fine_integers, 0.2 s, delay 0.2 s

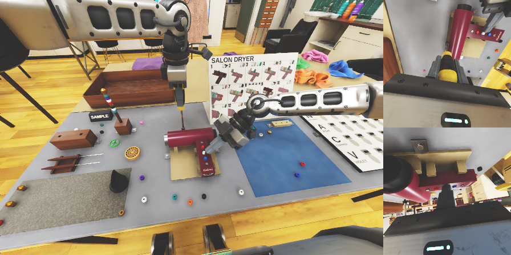R 355 -107 74, -18 68 -71, -97 -25 0, 0. L 484 -21 205, 0 -1 -100, -100 7 0, 29. Base. Head -8 47. Camera 118 -11 455, 68 -9 -73, -13 -99 0
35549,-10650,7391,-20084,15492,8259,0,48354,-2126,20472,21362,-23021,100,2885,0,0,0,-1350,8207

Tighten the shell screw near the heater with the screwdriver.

35651,-10662,7392,-20100,15510,8272,0,48368,-2131,20374,23185,-21162,89,1951,-9,0,1,-1359,8207
